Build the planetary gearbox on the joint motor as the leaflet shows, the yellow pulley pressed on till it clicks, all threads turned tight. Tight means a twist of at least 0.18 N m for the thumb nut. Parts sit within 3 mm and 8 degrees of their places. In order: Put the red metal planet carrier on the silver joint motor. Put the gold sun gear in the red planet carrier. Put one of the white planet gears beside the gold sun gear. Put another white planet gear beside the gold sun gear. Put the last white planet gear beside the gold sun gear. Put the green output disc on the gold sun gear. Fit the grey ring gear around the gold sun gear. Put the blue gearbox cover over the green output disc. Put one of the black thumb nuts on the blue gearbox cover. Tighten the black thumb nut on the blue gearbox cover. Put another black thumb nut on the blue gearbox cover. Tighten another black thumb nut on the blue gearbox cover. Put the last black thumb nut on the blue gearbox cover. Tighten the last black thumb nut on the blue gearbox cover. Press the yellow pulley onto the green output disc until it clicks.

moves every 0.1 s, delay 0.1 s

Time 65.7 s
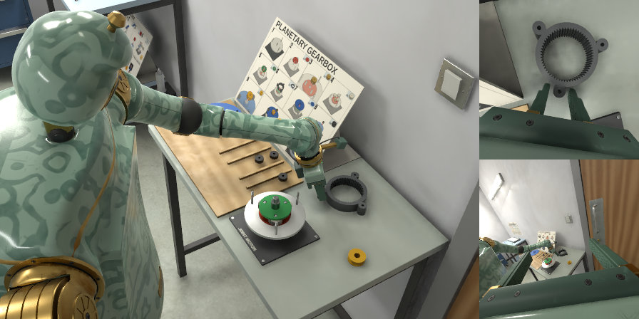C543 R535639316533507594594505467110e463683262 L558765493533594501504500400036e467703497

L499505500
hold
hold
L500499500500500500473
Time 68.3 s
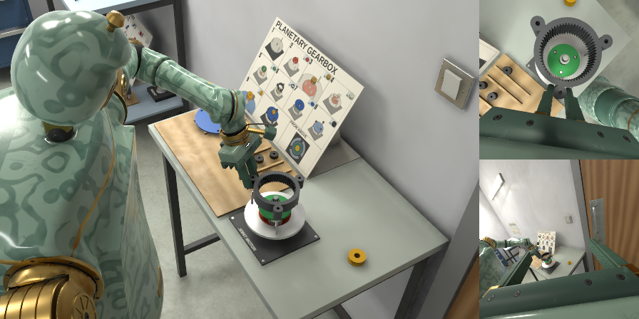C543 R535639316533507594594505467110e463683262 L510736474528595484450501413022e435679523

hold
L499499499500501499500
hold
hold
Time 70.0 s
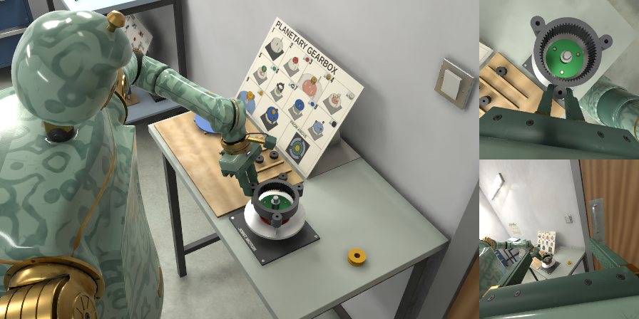C543 R535639316533507594594505467110e463683262 L510743474528595484449501414022e434683521

L499505500
L499505500
L500504500
L500504500
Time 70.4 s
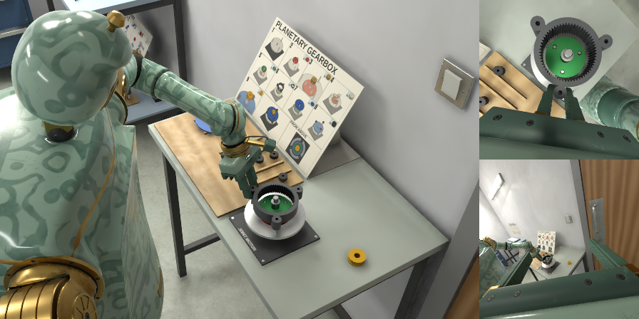C543 R535639316533507594594505467110e463683262 L510745474528595484449501414022e433684521

L500504499
L500505499
L500505500
L500505500499500500500
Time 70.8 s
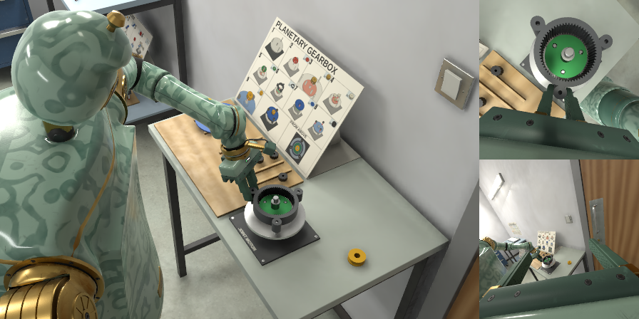C543 R535639316533507594594505467110e463683262 L510747474528595484449501414022e433686520

L500504500
L500504500
L500504500
L500505500
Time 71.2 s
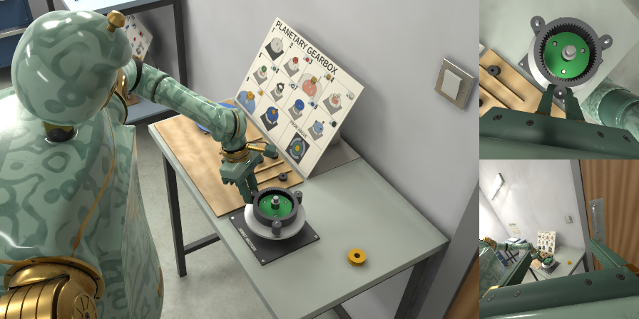C543 R535639316533507594594505467110e463683262 L510749474528595484449500414022e433687519

L500505500
L500505499
L499504500
L500502500
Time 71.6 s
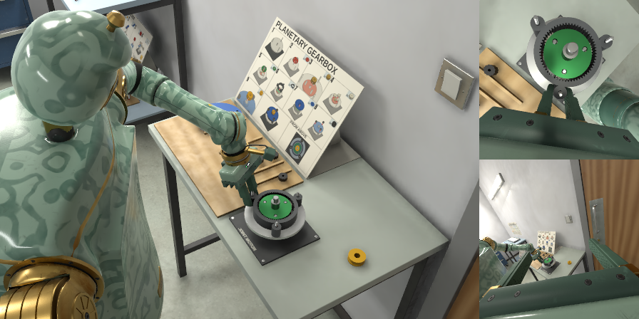C543 R535639316533507594594505467110e463683262 L510752474528595484450500414022e433688519

hold
hold
L499500500500500501510
L499500500500500501509
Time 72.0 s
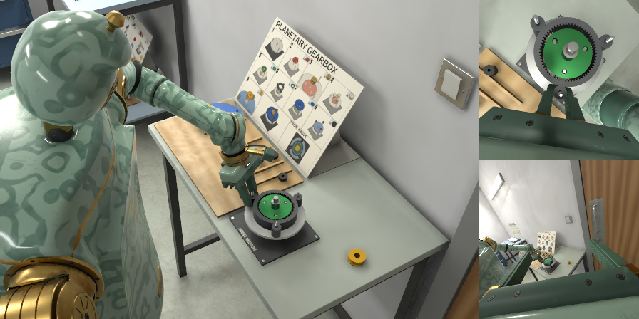C543 R535639316533507594594505467110e463683262 L510752474529594484449500414022e432689519

hold
L500500500
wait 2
L500489500e500497502
L499478500
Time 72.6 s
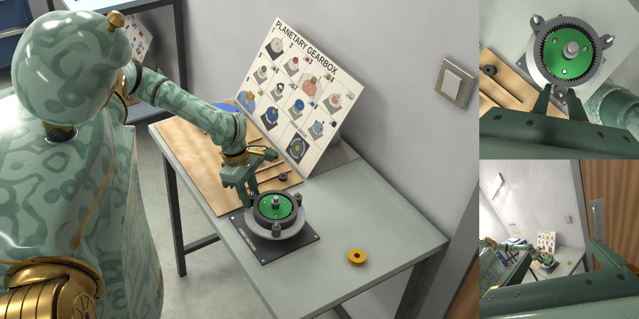C543 R535639316533507594594505467110e463683262 L510752474528595484450500414031e433688519

L499473500
L499474503501499500500
L496480519500493499500
L492487535500487499523e488452517
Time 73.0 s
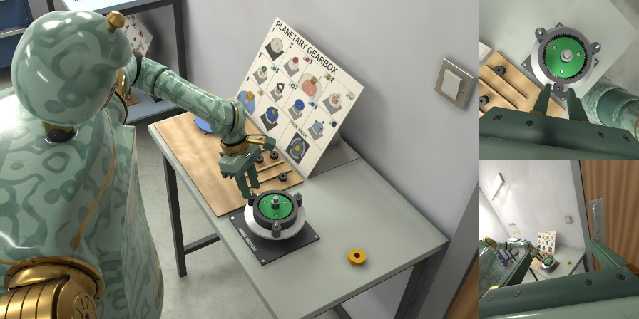C543 R535639316533507594594505467110e463683262 L510742474528595484450501413031e434683522

L492494533500488499500e492450515
L495498523501492499500e505451511
Re500500500 L497500519501493499500e527428508
L497501514500495499500e543419501
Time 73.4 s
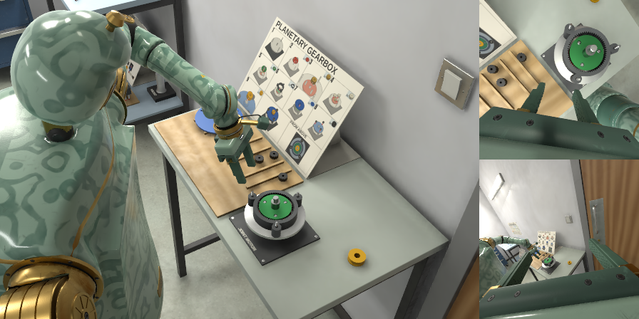C543 R535639316533507594594505467110e463683263 L507739488533594490465502406054e435654529

L496501509499497500500e533444496
L496500511499496500500e513472496
L496500515500495499500e502485498
L494501525500492499500
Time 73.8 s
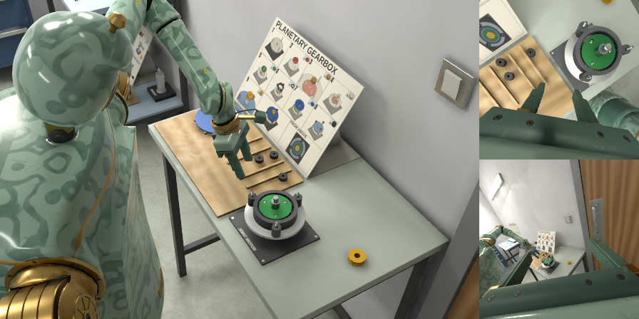C543 R536639316533507594594505467110e463683262 L506739492534594491470502405054e443639528

L491503539500487499500
L488504550500483498500
L487505554501481498500
L487506555501481498500
